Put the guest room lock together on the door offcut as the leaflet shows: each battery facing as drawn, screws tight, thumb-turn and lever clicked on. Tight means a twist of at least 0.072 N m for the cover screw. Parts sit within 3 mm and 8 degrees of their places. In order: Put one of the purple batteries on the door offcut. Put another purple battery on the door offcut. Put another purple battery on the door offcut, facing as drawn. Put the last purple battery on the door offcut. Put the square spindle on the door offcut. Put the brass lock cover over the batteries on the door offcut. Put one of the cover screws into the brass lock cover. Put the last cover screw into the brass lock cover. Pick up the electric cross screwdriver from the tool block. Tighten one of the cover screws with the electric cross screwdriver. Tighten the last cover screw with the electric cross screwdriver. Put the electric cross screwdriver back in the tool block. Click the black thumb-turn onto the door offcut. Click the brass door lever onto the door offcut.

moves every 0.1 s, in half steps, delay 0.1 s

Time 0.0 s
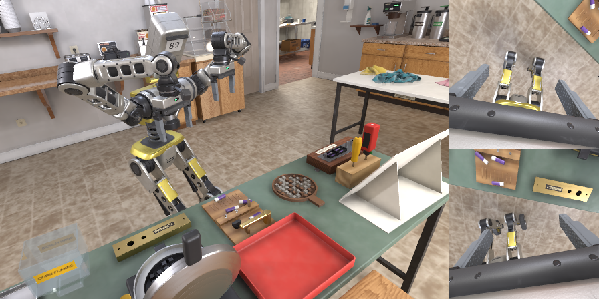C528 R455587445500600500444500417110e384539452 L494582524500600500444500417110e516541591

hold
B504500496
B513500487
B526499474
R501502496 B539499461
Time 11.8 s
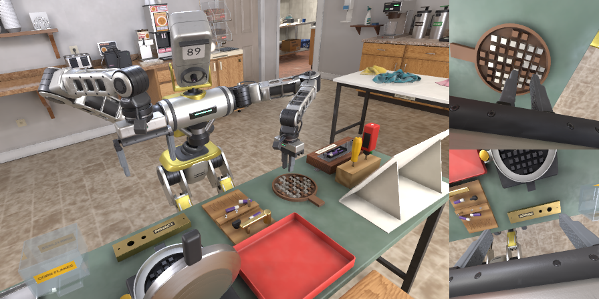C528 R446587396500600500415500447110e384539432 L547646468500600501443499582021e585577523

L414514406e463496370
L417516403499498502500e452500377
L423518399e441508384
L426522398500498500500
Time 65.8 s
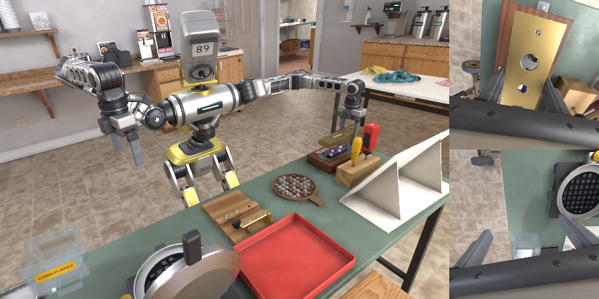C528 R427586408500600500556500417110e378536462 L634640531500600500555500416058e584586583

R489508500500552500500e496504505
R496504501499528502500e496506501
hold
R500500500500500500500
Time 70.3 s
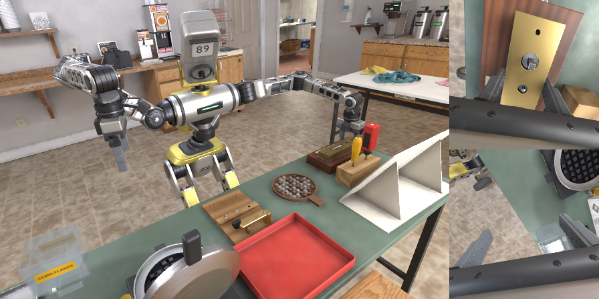C528 R425587408500600500527500404110e377536462 L635654528505600503553500415058e586587580

L500502500
hold
hold
L500498500
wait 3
L500500500500500500514
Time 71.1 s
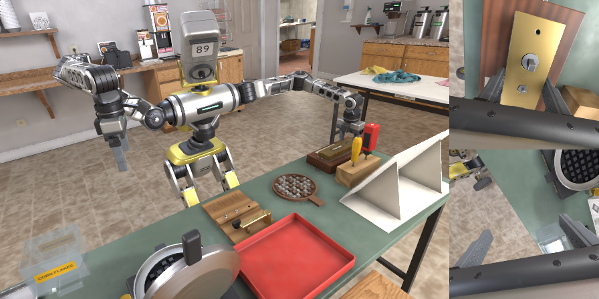C528 R425587408500600500527500404110e377536462 L635654528505600503553500415058e586587580

hold
hold
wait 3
L500484500
L497468497500502500500
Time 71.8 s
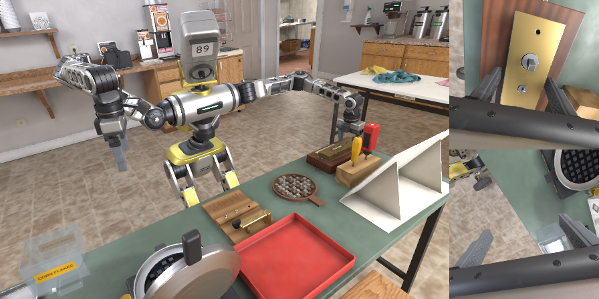C528 R425587408500600500527500404110e377536462 L635654528505600503553500415072e586587581

L479462486500508500500
L456462470499514502500
L429470450501524503500
L406480435501532503460
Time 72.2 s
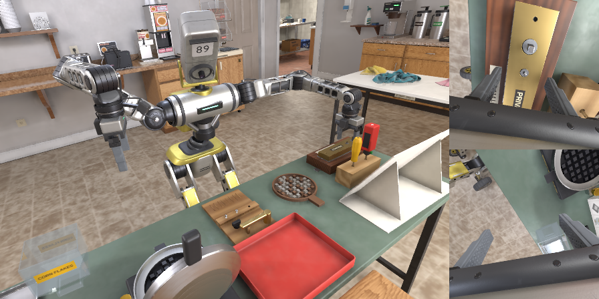C528 R425587408500600500527500404110e377536462 L628646523504600502546500411072e585587581

L398488428501534503460
L396494428501534503468
L394498427501534503500
L394498427501534503500e518478449
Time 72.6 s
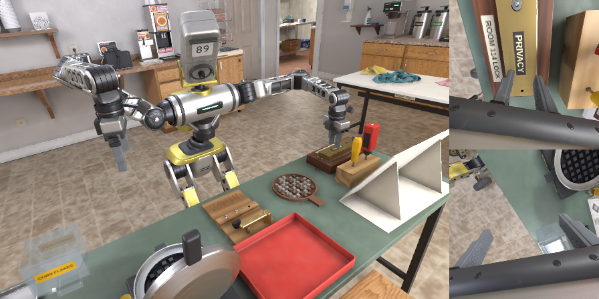C528 R425587408500600500527500404110e377536462 L606643508504600503522502402020e588584575

L394500427499534504500e517470438
L396500428499534504500
L396502428501534503500
L397504426501536503500
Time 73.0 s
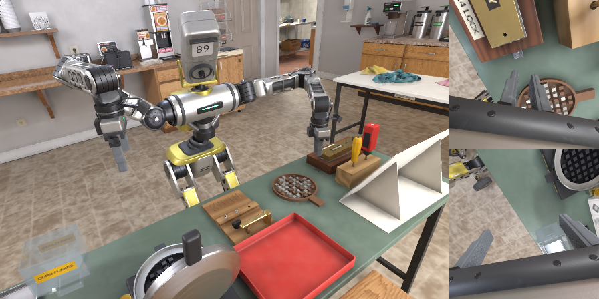C528 R425587408500600500527500404110e377536462 L583643492503600502496502400020e591578559

L396504428499536504500e500476396
L396504428499534504500
L396504428499534502500
L397508426499534502500
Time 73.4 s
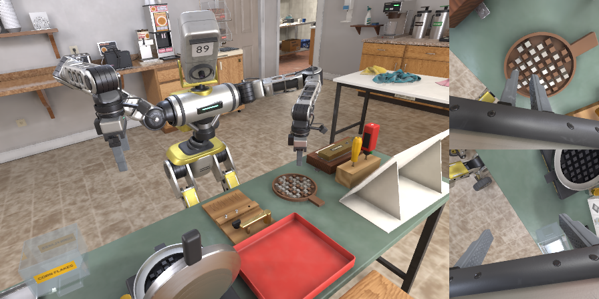C528 R425587408500600500527500404110e377536462 L560644476502600502469503405020e590574534

L397508426499534504500e462494385
L398508428499534504500e452494390
L398510428499534502500
L396512428497534501500
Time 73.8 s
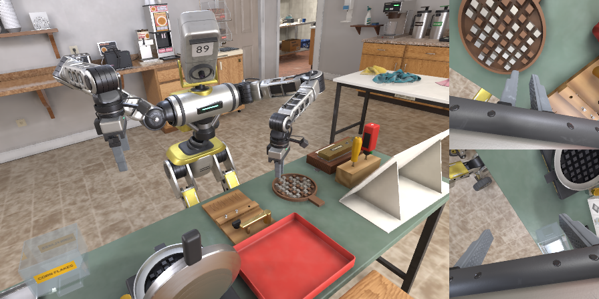C528 R425587408500600500527500404110e377536462 L537646460501600502446502416020e580574509

L396514428497534501500
L399514426499534502500e418516412
L401518427499534502500e411518420
L406524431497532501500e413524434
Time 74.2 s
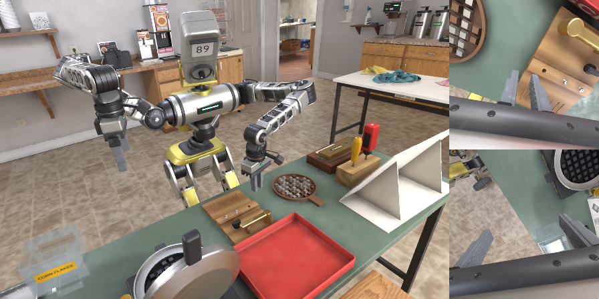C528 R425587408500600500527500404110e377536462 L514649444501600501426501433020e562578489

L426528444497526501500
L450530461497518501500
L478518479
L496506494498502499500
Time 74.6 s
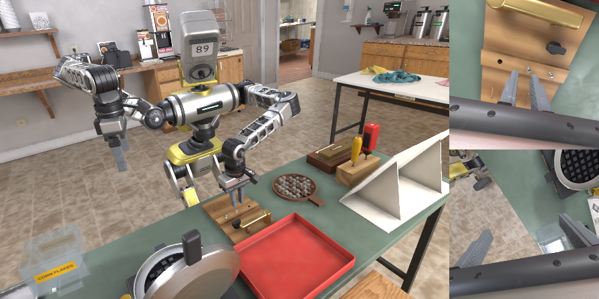C528 R425587408500600500527500404110e377536462 L499655433500600501415500447020e549583481

hold
hold
hold
hold
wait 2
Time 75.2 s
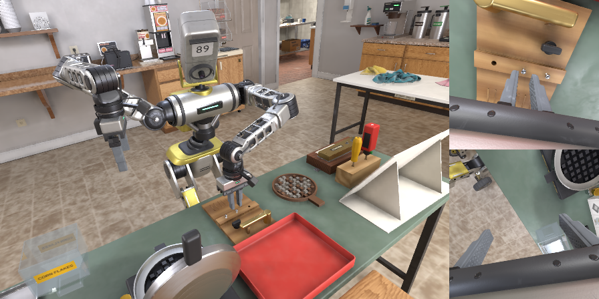C528 R425587408500600500527500404110e377536462 L499655433500600500415500447020e549583481

hold
hold
L503500499
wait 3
L500514500
L500526500
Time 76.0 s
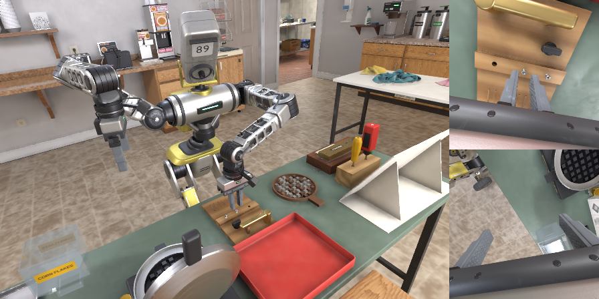C528 R425587408500600500527500404110e377536462 L499656433500600500415500447020e550584481

L498526499
L498520499
L499514502
hold
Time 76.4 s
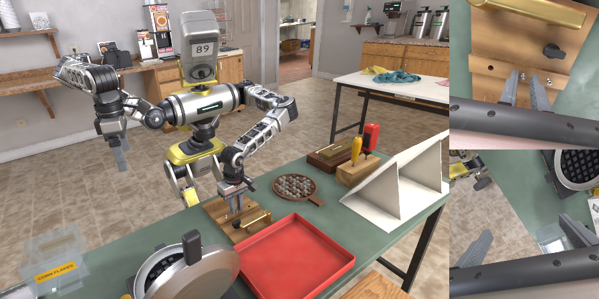C528 R425587408500600500527500404110e377536462 L499661433500600500415500447020e549587481

hold
L500498500500500500480
hold
hold
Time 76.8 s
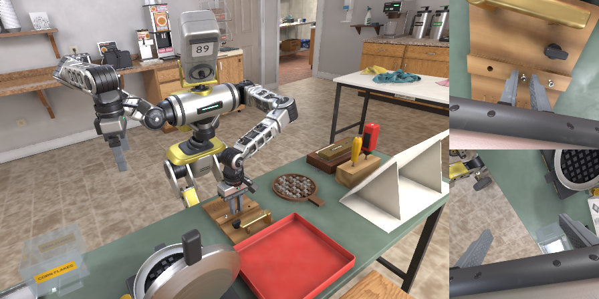C528 R425587408500600500527500404110e377536462 L499661433500600500415500447008e549587481

hold
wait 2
L504484501
L511466506
L539458527
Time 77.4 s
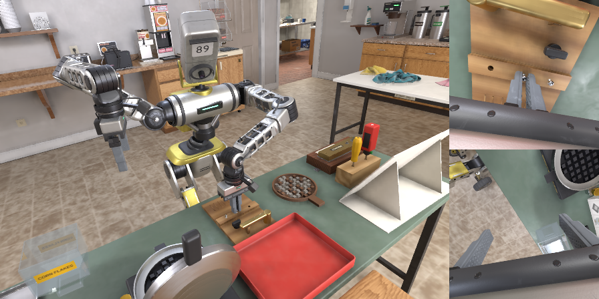C528 R425587408500600500527500404110e377536462 L499659433500600500415500447008e550585482

L571458550e576460548
L592462564501500503500e591462566
L599468569e591470579
L602474572
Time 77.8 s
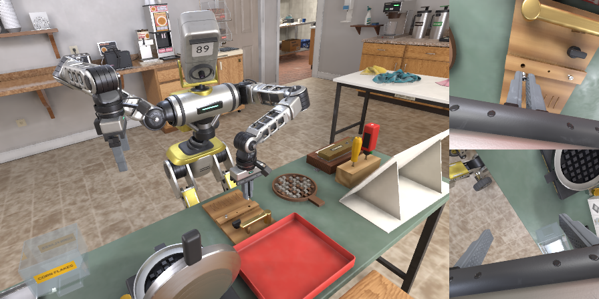C528 R425587408500600500527500404110e377536462 L515650444499600499415499447008e569577495

L602476572500500500500
L602478572
L604480572
L604482572502500501500e551494615
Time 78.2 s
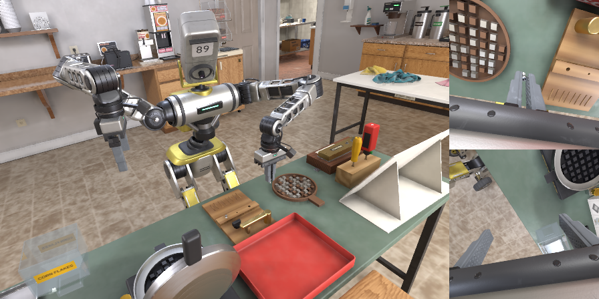C528 R425587408500600500527500404110e377536462 L538645460499600499415498447008e585575518

L605482571e539496618
L604484572e529504618
L604486572e520512619
L606486573500500500500e508518615
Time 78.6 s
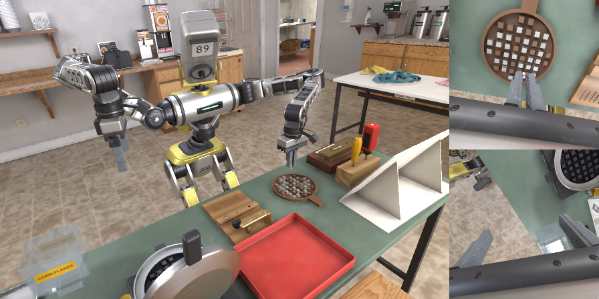C528 R425587408500600500527500404110e377536462 L560641476498600499415498447008e592576544

L606488573e499520606
L604488572e492518597
L605490571
L606490571500500500500
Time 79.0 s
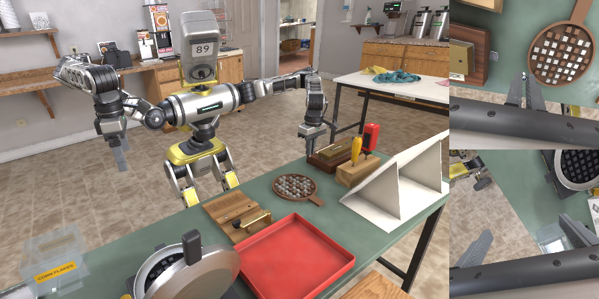C528 R425587408500600500527500404110e377537462 L586637493497600498415497447008e590581566

L606492573
L606492573
L606494571
L606498571
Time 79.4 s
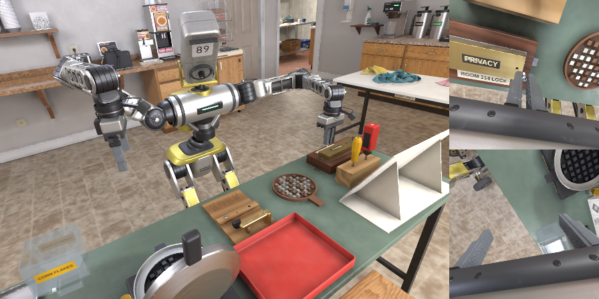C528 R425587408500600500527500404110e377536462 L609636509497600498415496447008e587585578

L606500573
L606502573500500500500
L605506571
L605514571
